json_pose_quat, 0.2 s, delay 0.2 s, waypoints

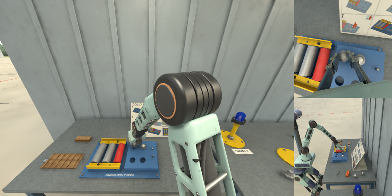R 522 226 88, 44 21 -88, 42 -91 0, 31. Base. Camera 12 135 664, 91 0 -41, 0 -100 0
{"arm": {"position": [0.522, 0.226, 0.088], "rotation": [0.055, -0.946, -0.206, -0.243], "gripper": 0.031}, "base": [0.000, 0.000, 0.000]}

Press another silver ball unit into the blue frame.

{"arm": {"position": [0.522, 0.226, 0.070], "rotation": [0.055, -0.947, -0.204, -0.240], "gripper": 0.000}}
